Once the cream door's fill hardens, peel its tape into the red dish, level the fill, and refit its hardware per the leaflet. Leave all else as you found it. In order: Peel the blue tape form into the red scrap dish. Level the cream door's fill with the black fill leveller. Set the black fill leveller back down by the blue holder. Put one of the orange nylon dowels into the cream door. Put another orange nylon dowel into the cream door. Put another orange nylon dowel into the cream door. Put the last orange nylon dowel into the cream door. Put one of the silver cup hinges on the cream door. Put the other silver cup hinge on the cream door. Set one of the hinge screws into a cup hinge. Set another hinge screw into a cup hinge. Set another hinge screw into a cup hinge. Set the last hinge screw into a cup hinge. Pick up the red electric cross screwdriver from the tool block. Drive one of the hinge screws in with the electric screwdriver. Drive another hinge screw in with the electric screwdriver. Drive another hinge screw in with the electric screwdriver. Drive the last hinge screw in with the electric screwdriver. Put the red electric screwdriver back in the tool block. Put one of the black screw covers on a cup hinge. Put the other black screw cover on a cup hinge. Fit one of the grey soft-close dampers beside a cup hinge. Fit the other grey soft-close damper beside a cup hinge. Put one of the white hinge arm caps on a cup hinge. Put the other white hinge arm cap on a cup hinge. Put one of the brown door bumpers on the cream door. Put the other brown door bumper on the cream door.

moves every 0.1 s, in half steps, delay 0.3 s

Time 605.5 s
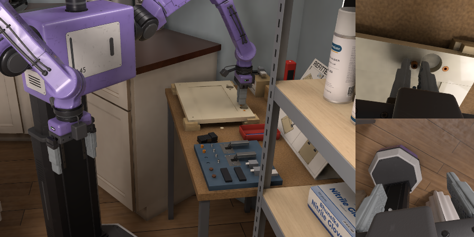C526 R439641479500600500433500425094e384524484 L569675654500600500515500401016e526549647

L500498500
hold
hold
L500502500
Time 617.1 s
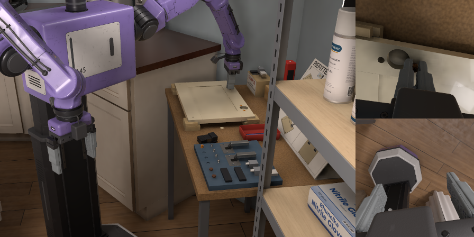C526 R439641479500600500433500425094e384524484 L562677698499600500516500401009e527560656

hold
hold
L500500500500500500510
L500498500500500500507
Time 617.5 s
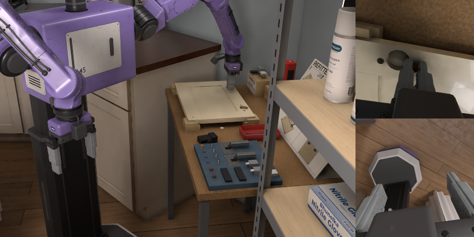C526 R439641479500600500433500425094e384524484 L562678699500600500516500401009e527560656

hold
hold
L499498499
hold
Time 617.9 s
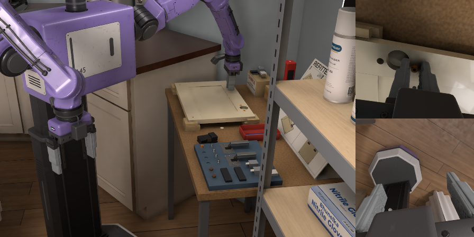C526 R439641479500600500433500425094e384524484 L562678699499600500516500401016e527560656

hold
hold
L500492500
L500484500
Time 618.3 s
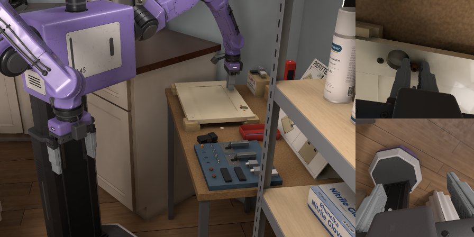C526 R439641479500600500433500425094e384524484 L562678698499600500516500401016e527560656

L500482500
hold
hold
L500496500
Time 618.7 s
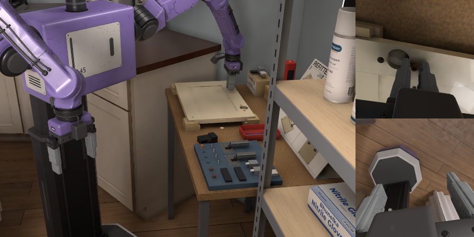C526 R439641479500600500433500425094e384524484 L562676698500600500516500401016e526558655

L500498500500500500484
hold
hold
hold
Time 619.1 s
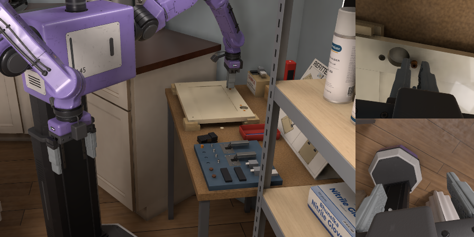C526 R439641479500600500433500425094e384524484 L562675698499600500516500401016e526558655

hold
L499506501
L499512501
L499516501
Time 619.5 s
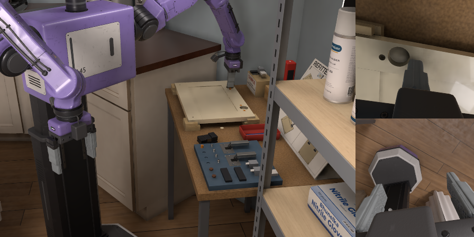C526 R439641479500600500433500425094e384524484 L562675698500600500516500401000e526558655

L500516500
L500514500
L500516500
L500516500
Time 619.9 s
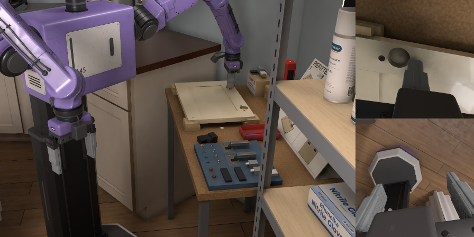C526 R439641479500600500433500425094e384524484 L562677699499600500515500401000e526559656

L500518500
L500520500
L500522500
hold
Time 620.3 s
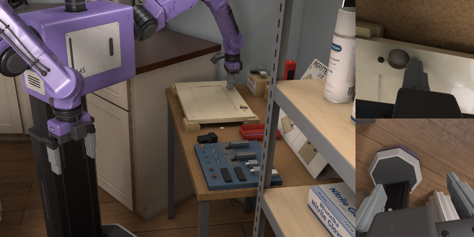C526 R439642479500600500433500425094e384524484 L562677698500600501515501401000e527560656

hold
hold
hold
L500488497
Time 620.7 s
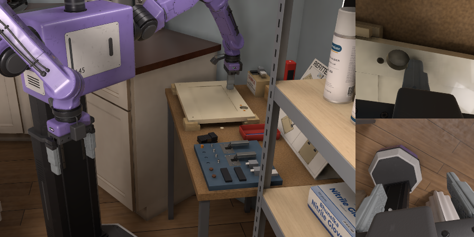C526 R439642479500600500433500425094e384524484 L562678698500600501515501401000e527561656

L497462492
L489446460
L476440422500500500510
L464456386500500500507
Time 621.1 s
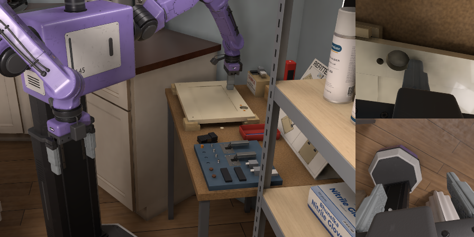C526 R439642479500600500433500425094e384524484 L562678698500600500515500401000e527559656

L459474366
L457490359
L457498356499500501505
L456500354
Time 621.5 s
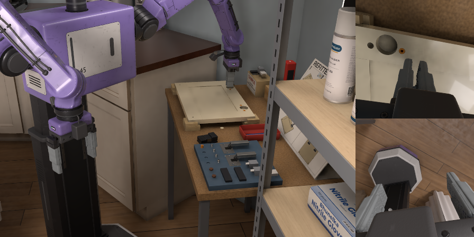C526 R439641479500600500433500425094e384524484 L559670687500600500516500401004e525547647

L454500356
L454500353
L454500353500500500504
L456500354
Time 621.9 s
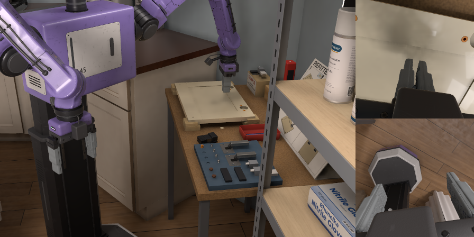C526 R439641479500600500433500425094e384524484 L553670666500600500516500401008e524539637

L454500356
L454500356
L454500356499500501504
L454500356
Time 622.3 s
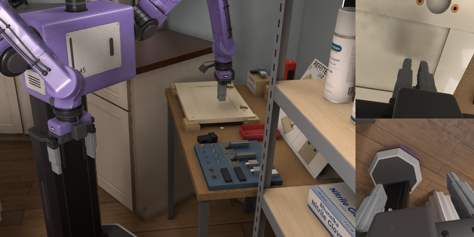C526 R439641479500600500433500425094e384524484 L546670643500600501516501401012e523535626

L456500354
L456500354
L456500354497500500504
L456500354
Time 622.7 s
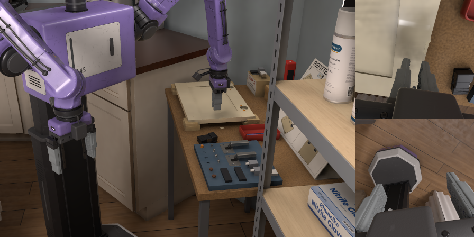C526 R439641479500600500433500425094e384524484 L539670621500600501516501401016e522533612

L457500356
L457502356
L459508363
L466518387
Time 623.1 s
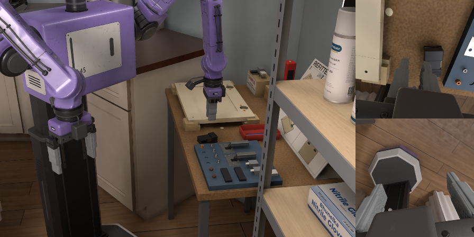C526 R439641479500600500433500425094e384524484 L533670599500600501516501401020e517532596

L474528415
L486526449
L494518475
hold
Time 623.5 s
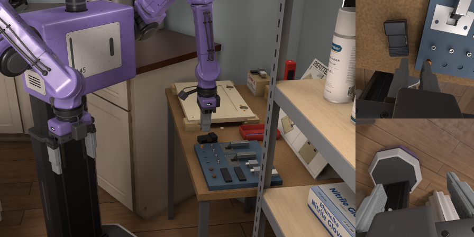C526 R439642479500600500433500425094e384524484 L526671580500600501516501401020e510534581

hold
hold
hold
hold
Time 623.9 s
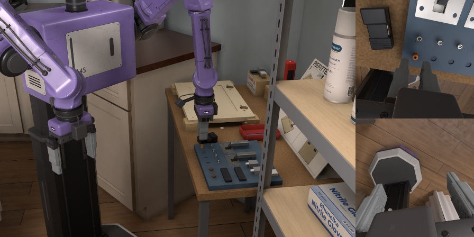C526 R439641479500600500433500425094e384524484 L525674576500600500516500401020e511536579

L501518499
L500536500
L500550500
L500552500
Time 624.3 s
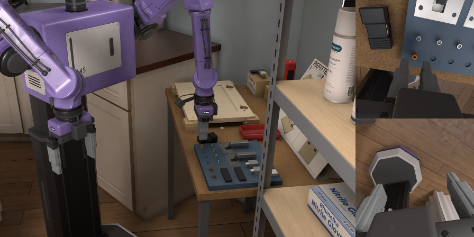C526 R439642479500600500433500425094e384524484 L525674575500600500516500401020e511537579

L501540501
L499528501501502499500
L500514500
hold
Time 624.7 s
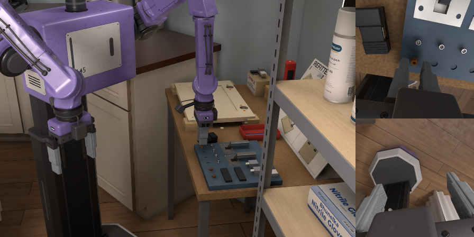C526 R439641479500600500433500425094e384524484 L525681575499600500516500401020e518543580

L500502500500500500500
L500500500500500500492
hold
hold
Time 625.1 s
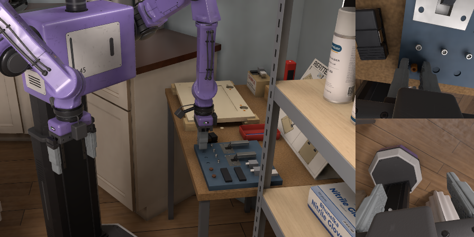C526 R439641479500600500433500425094e384524484 L525683575500600500515500401020e519545579

L500500500500500500495
hold
hold
hold
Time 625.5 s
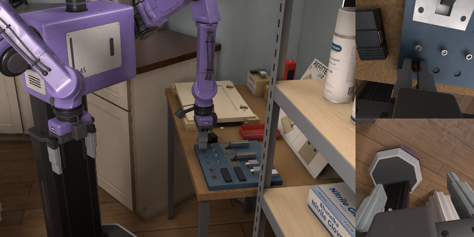C526 R439641479500600500433500425094e384524484 L525684575500600500515500401009e519545579

L500500500500500500497
L499500501500500500497
L499500501500500500497
L499500501500500500497
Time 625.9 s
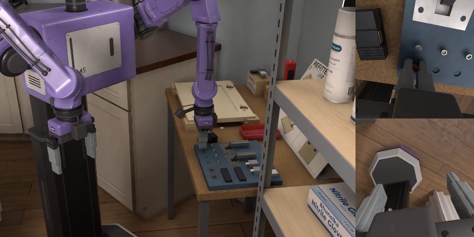C526 R439641479500600500433500425094e384524484 L525684575500600500515500401009e519545579

L500500500500500500497
L500500500500500500497
L500494500500500500497
L501470501500500500497
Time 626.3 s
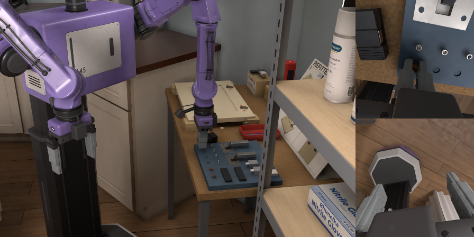C526 R439641479500600500433500425094e384524484 L525684575500600500515500401009e519545579

L504444510500500500497
L514422540500500500497
L526418573
L537430607
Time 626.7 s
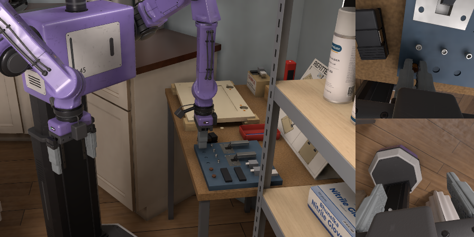C526 R439642479500600500433500425094e384524484 L525682575500600500515500401009e517542579

L544450629500500500497
L549470641501500501497e526476596
L549486647501500501497e533490597
L549494650501500501497e534500596
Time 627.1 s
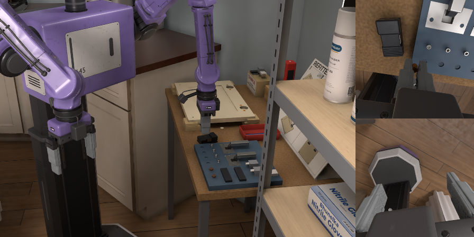C526 R439642479500600500433500425094e384524484 L529670586500600500515500401009e514532590

L549498650501500501497
L547500651501500501497
L546502655503500500497
L544502657503500500497
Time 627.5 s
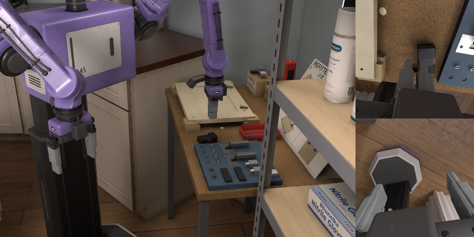C526 R439642479500600500433500425094e384524484 L537667607500600499515500401009e519530606

L543502655501500499497
L540500655501500499497
L537500655501500499497
L534500658503500500497
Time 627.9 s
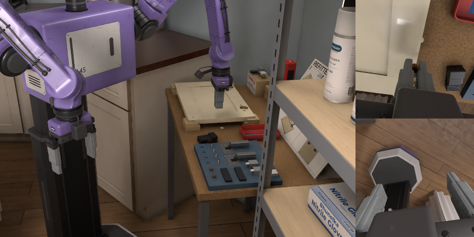C526 R439641479500600500433500425094e384524484 L544667630500600499515500401009e522533620

L532500658503500500497
L530500657503500500497
L527500657503500500497
L526500655501500501497
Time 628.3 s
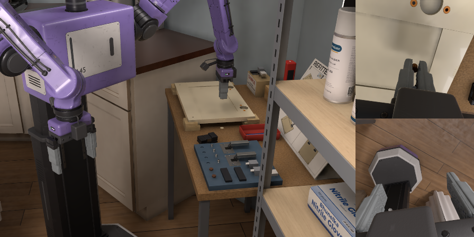C526 R439641479500600500433500425094e384524484 L550667653500600499515499401009e523536633

L525500657501500501497e507552566
L523500655500500500497e513560558
L523502655501498499497
L525508651e514580557
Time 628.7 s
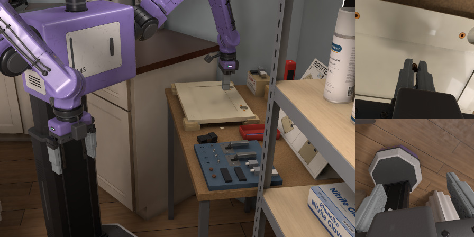C526 R439641479500600500433500425094e384524484 L555667677500600500515500401009e524543645

L523518641501500499497e512590557
L516536606501500499497
L510550566
L504544530
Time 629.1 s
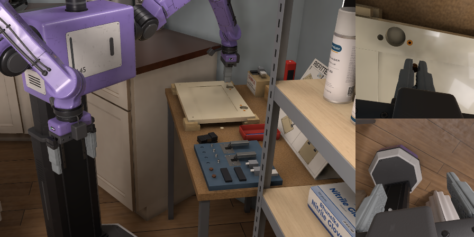C526 R439642479500600500433500425094e384524484 L558668700499600499516499401009e526554653

L503528511
hold
L500504500
hold
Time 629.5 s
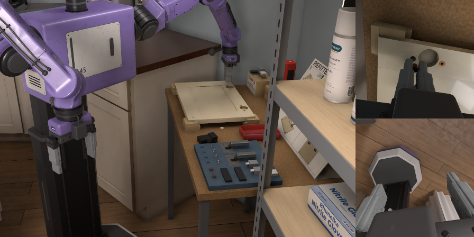C526 R439641479500600500433500425094e383524484 L560674711500600499516500401009e526564659

hold
hold
L501502499
L501504499
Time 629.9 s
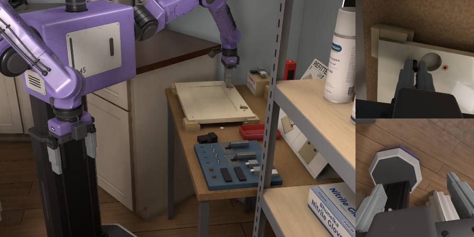C526 R439641479500600500433500425094e383524484 L560675711500600500516500401009e526564659

L503508500
L501510501
L500512500
L500510500
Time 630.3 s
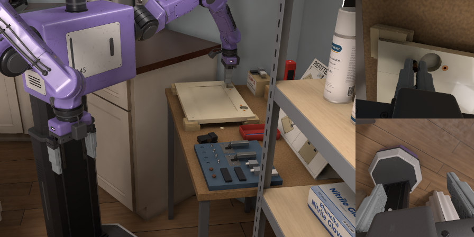C526 R439641479500600500433500425094e384524484 L560675711500600500516500401009e526565659

L499510499
L500508500
hold
L500504500
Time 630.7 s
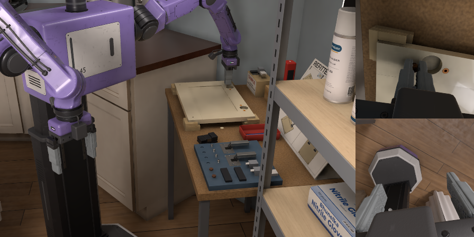C526 R439641479500600500433500425094e384524484 L560677711500600500516500401009e526566659

hold
L500502500500500500497
hold
hold
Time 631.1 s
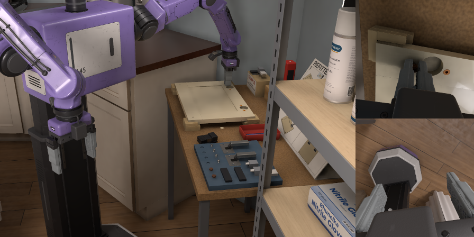C526 R439641479500600500433500425094e384524484 L560678711500600500516500401009e526566660

hold
hold
hold
hold
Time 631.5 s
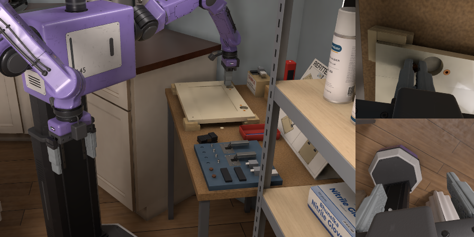C526 R439642479500600500433500425094e384524484 L560678711500600500516500401009e526566660

hold
L501500499500500500507
L501498499
hold
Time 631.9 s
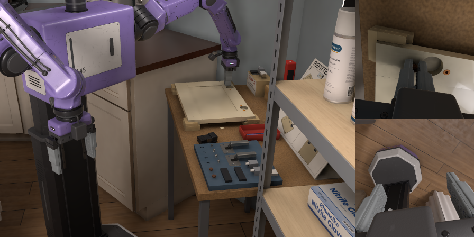C526 R439642479500600500433500425094e384524484 L560678711500600500516500401009e526566660

hold
hold
hold
L497490500
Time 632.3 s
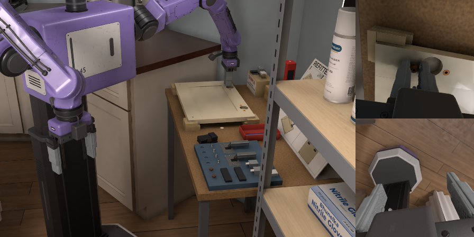C526 R439641479500600500433500425094e383524484 L561678711500600500516500401016e526566659

L496484501
L496482501
L497488500
hold
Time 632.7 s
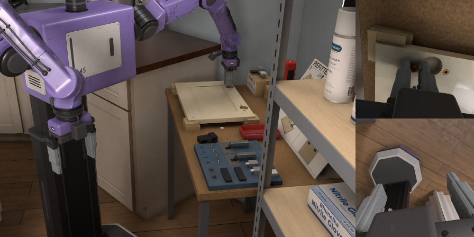C526 R439641479500600500433500425094e383524484 L560677711500600500516500401016e526565659

hold
hold
L500498500500500500484
L500498500
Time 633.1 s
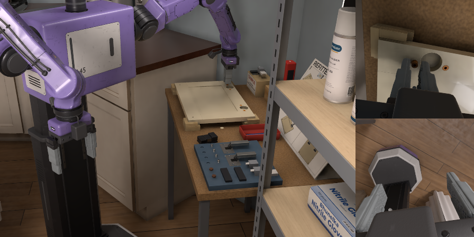C526 R439641479500600500433500425094e384524484 L560675711500600500516500401016e526564659

hold
hold
L500504500
L500510500
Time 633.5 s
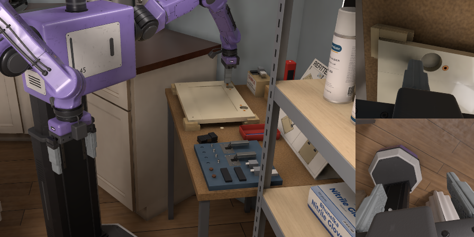C526 R439641479500600500433500425094e384524484 L560675711500600500516500401000e526564659

L500514500
L500516500
L500514500
L500514500
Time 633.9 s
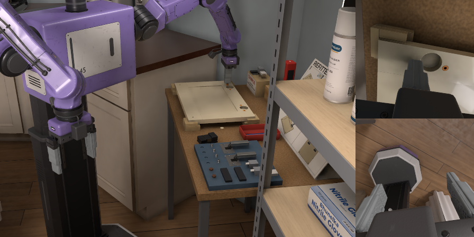C526 R439641479500600500433500425094e384524484 L560676711500600500516500401000e526565659

L500516500
L500518500
L500520500
L500522500
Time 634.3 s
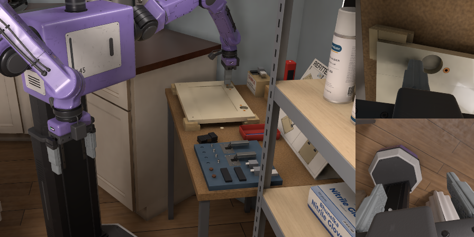C526 R439642479500600500433500425094e384524484 L560677711500600500516500401000e526566660

hold
L500520500499500501500
hold
hold
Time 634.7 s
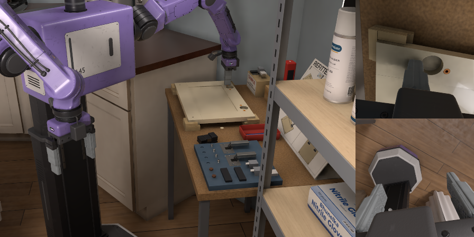C526 R438642478500600500433500425094e384524484 L560678711500600501516501401000e526567660

hold
L499488499
L499462493499500501510
L497442463500500500506
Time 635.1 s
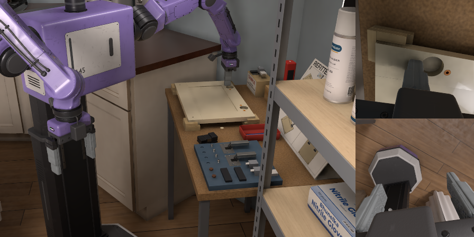C526 R439642479500600500433500425094e384524484 L560678711500600501515501401000e526567660

L497432426500500500505
L493446388
L492468366500500500503
L491486356
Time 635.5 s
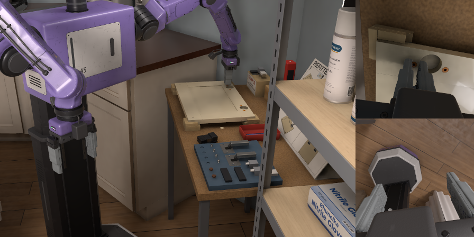C526 R439641479500600500433500425094e383524484 L560674709500600500515500401002e527560656

L491498353499500501504
L490500352
L491500350
L490498349
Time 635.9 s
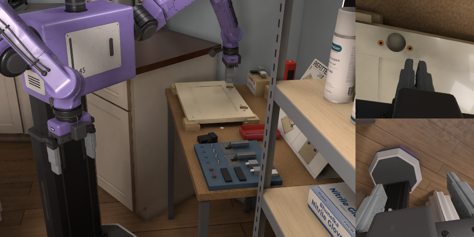C526 R439642479500600500433500425094e384524484 L559668690500600501516501401011e527548644

L491500350499500501505
L491500350
L492502352499502501503
L491500353
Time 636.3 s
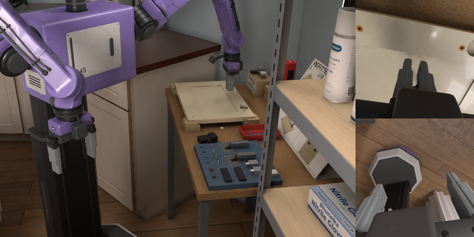C526 R439641479500600500433500425094e384524484 L558668667500600500516500401016e527542633

L490500352500502500503
L490500352500500500500
L491500350
L491500353e484494397
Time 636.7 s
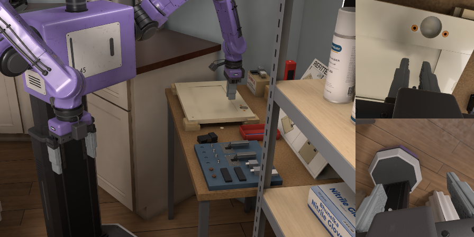C526 R439641479500600500433500425094e384524484 L557668645500600500515500401022e527538620

L491500353499500501505e477498395
L491500353e473502394
L491502350499500501503
L491500350
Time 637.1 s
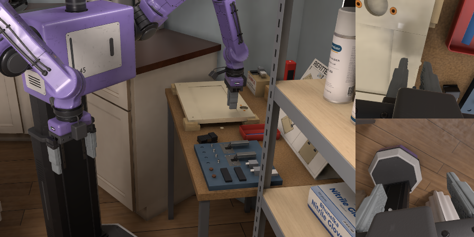C526 R439641479500600500433500425094e384523484 L556668622500600501515501401027e524537604

L491500350499500499503
L492502354
L491504361
L493516385
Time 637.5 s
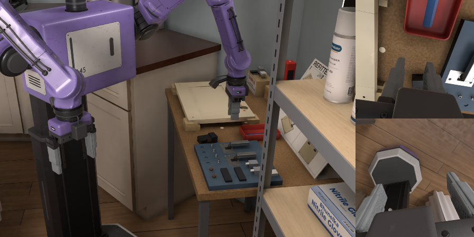C526 R439641479500600500433500425094e384523484 L554668600499600501515501401033e519538588

L494524415
L497522449
L500516475
hold
